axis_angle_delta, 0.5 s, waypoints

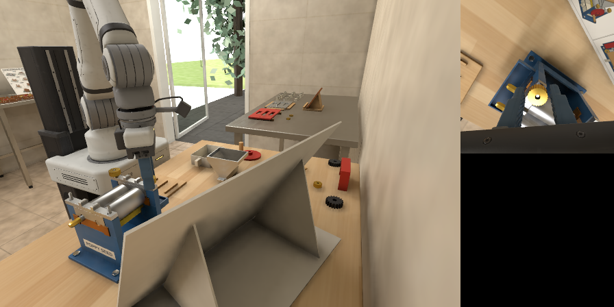R 441 -219 998, 0 1 -100, 64 -77 -1, 32. Base. Camera 786 -554 1245, -39 83 -39, 91 41 -2

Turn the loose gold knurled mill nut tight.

position: 0.0 0.0 0.0; rotation: 0.00 -0.01 1.00 70.3
base: 0.0 0.0 0.0
